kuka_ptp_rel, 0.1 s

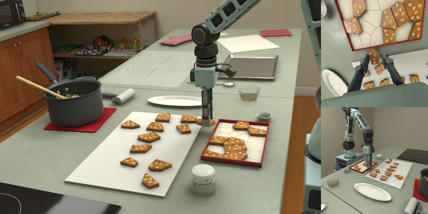R joints -9 11 -27 119 7 51 -27, 407 -107 61, 1 0 -100, -9 100 0, 39. Torso joints 322. Base. Camera 130 945 574, 36 -85 -39, -93 -36 -8

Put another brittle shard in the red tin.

PTP_REL {A1 0.72, A2 -1.72, A3 -0.72, A4 2.31, A5 -1.05, A6 -0.63, A7 -0.32}
GRIP(35.2)
